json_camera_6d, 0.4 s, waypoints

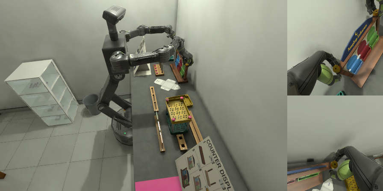R 389 -285 1287, 8 73 68, 85 31 -43, 34, tips 15 22 124, 24 71 126, 7 72 125, -9 40 64, -21 39 58. L 354 -489 1502, 8 72 69, -95 -14 26, 33, tips 15 -23 124, 24 -71 125, 6 -71 125, -10 -40 64, -22 -40 58. Base. Camera 925, -8 -72 -69
{"right": {"position": [0.389, -0.285, 1.287], "rotation": [0.522, -0.613, 0.593, 0.849, 0.311, -0.426], "gripper": 0.034, "thumb": [0.015, 0.022, 0.124], "index": [0.024, 0.071, 0.126], "middle": [0.007, 0.072, 0.125], "ring": [-0.009, 0.040, 0.064], "little": [-0.021, 0.039, 0.058]}, "left": {"position": [0.354, -0.489, 1.502], "rotation": [-0.287, 0.681, -0.674, -0.954, -0.142, 0.263], "gripper": 0.033, "thumb": [0.015, -0.023, 0.124], "index": [0.024, -0.071, 0.125], "middle": [0.006, -0.071, 0.125], "ring": [-0.010, -0.040, 0.064], "little": [-0.022, -0.040, 0.058]}, "base": [0.000, 0.000, 0.000]}

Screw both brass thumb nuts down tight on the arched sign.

{"right": {"position": [0.389, -0.283, 1.285], "rotation": [-0.204, -0.661, 0.722, 0.976, -0.193, 0.099], "gripper": 0.034, "thumb": [0.015, 0.022, 0.124], "index": [0.024, 0.071, 0.126], "middle": [0.007, 0.071, 0.125], "ring": [-0.010, 0.040, 0.065], "little": [-0.021, 0.039, 0.059]}, "left": {"position": [0.354, -0.489, 1.499], "rotation": [0.450, 0.590, -0.671, -0.889, 0.367, -0.274], "gripper": 0.033, "thumb": [0.016, -0.023, 0.124], "index": [0.024, -0.070, 0.125], "middle": [0.006, -0.072, 0.125], "ring": [-0.010, -0.040, 0.066], "little": [-0.021, -0.039, 0.059]}, "base": [0.000, 0.000, 0.000]}
